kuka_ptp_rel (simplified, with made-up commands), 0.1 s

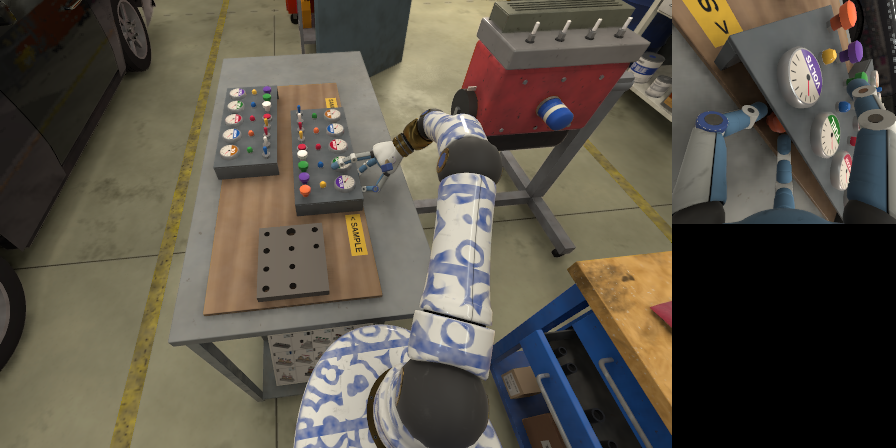R joints 24 66 13 55 36 81 -62, 639 -2 902, -3 77 -64, 85 35 39, 79, tips 0 -30 147, 71 41 146, -26 15 147. Torso joints 526. Base. Camera 14 140 1542, 60 -9 -80, -14 -99 0

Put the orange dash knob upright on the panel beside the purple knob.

PTP_REL {A1 -0.10, A2 0.00, A3 0.03, A4 0.08, A5 0.02, A6 -0.14, A7 0.03}
GRIP(78.5)
